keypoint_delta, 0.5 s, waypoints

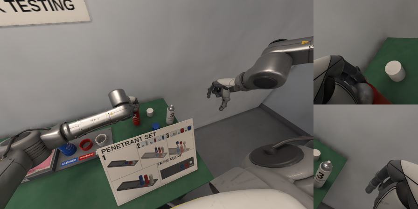R 270 363 392, 0 100 0, -26 0 97, 48, tips 11 7 134, 16 95 136, 7 47 80, -11 43 71. L -146 553 503, 0 100 0, -15 0 -99, 44, tips 14 -21 134, 26 -81 135, 6 -80 135, -11 -74 132. Base. Head -22 44. Camera 684, 0 70 72, 100 0 0

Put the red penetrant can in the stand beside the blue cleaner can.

R500499499498501505500501496t500501500r500500500 L427439455502500514498500485t503468491i498521495m500512497r500500500 B500500500
